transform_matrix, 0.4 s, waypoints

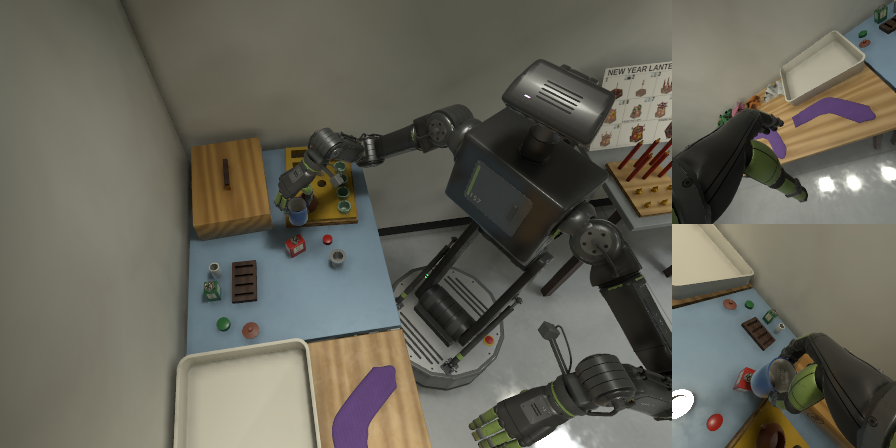R 430 -384 226, 1 -1 -100, 98 -21 1, 45, tips 15 15 124, 24 75 125, 6 74 125, -11 43 56, -22 42 51. L 436 338 343, -1 1 -100, -96 29 1, 96, tips 15 12 123, 21 -106 124, 4 -106 125, -13 -107 122, -28 -104 102. Base. Camera 773 258 1236, -33 -43 -84, -80 60 0
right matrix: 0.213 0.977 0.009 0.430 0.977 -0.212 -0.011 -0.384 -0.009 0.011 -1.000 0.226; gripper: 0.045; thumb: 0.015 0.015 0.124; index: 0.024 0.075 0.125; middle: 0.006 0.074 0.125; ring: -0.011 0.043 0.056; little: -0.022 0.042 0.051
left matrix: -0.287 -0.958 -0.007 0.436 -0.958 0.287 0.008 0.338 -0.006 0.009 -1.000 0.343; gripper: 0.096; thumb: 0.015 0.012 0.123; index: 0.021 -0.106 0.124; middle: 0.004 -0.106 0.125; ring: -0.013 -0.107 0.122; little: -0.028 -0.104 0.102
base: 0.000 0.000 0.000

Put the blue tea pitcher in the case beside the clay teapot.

right matrix: 0.214 0.977 0.005 0.346 0.977 -0.214 -0.010 -0.506 -0.009 0.007 -1.000 0.234; gripper: 0.030; thumb: 0.016 0.033 0.121; index: 0.023 0.065 0.123; middle: 0.006 0.065 0.123; ring: -0.010 0.042 0.056; little: -0.021 0.041 0.051
left matrix: -0.287 -0.958 -0.006 0.435 -0.958 0.287 0.009 0.337 -0.007 0.008 -1.000 0.344
